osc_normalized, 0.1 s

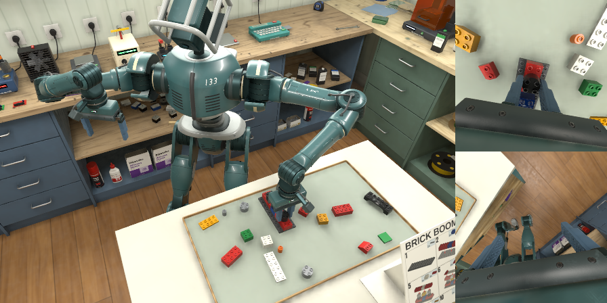R 345 -234 286, 0 0 -100, 0 -100 0, 110. L 392 355 51, 0 0 -100, 55 -84 0, 30. Base. Camera 1065 306 958, -71 -15 -68, -18 98 -2

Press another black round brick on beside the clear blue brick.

[0.000, 0.000, 0.000, 0.000, 0.000, 0.000, -1.00, -0.006, -0.001, -0.033, 0.000, 0.000, 0.000, 0.61, 0.000, 0.000, 0.000]
